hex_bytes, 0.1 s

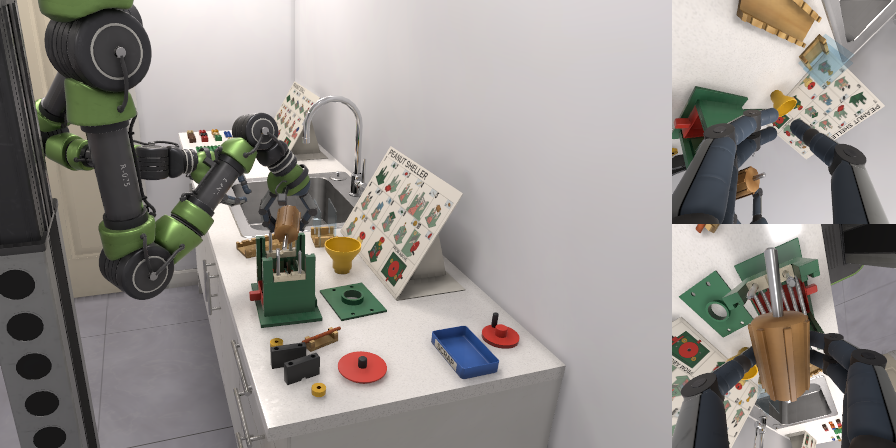R -95 502 1163, -5 97 22, -100 -5 0, 45, tips 0 -31 144, 12 31 146, -12 31 146. L -224 504 1355, 76 64 12, 38 -59 71, 13, tips 0 16 146, 12 -15 147, -12 -14 147. Base. Camera 709, 1 39 92, 100 -3 0

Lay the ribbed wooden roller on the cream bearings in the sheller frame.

8068058A180588376CC138008008008008008008008008008048027FF800800800E5E800800800800800800800800800800800800
